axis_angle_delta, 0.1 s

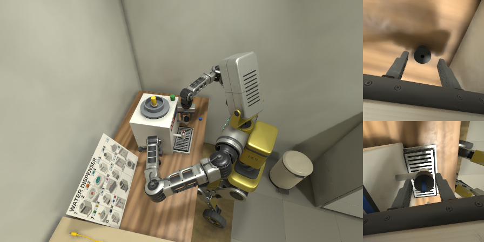R 389 -71 181, -1 -1 -100, -90 -43 1, 47. L 433 228 46, 0 0 -100, 34 -94 0, 60. Base. Camera 7 610 1066, 34 -55 -76, -86 -51 -1

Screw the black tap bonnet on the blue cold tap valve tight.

right position: 0.0 0.0 0.0; rotation: 0.00 0.00 1.00 18.5
left position: 0.0 0.0 0.0
base: 0.0 0.0 0.0
